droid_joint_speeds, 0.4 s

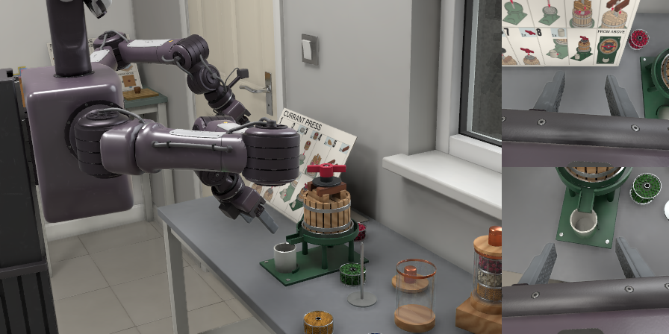R joints 90 40 -99 136 -71 -43 -20, 411 -61 153, 57 21 -79, 35 -94 0, 73. L joints 114 66 -102 128 -74 -20 -29, 513 241 266, 62 1 -79, 3 -100 0, 50. Torso joints 690. Base. Camera -62 -1411 769, 30 90 -32, 94 -34 -5

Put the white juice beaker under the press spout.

[0.19, -0.16, -0.06, 0.13, -0.27, 0.04, 0.57, 0.34, 0.00, 0.00, 0.00, 0.00, 0.00, 0.00, 0.00, 0.55, 0.000, 0.000, 0.000, 0.000]
